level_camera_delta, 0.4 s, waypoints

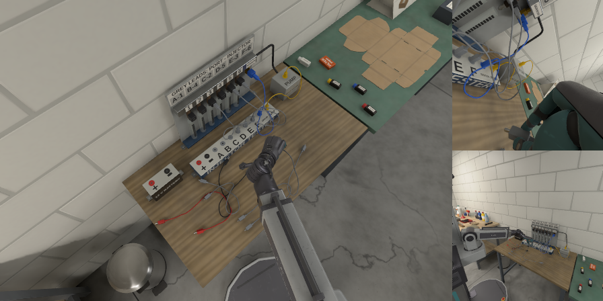R 187 998 475, 44 87 21, 15 -30 94, 0, tips 17 37 122, 16 60 122, 7 33 70, -8 29 64, -17 31 57. Base. Camera 1949, -2 90 43, 100 2 0

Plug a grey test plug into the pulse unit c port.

R428524530492451465500t502520491i503482494m500500500r500500499l501500501 B500500500
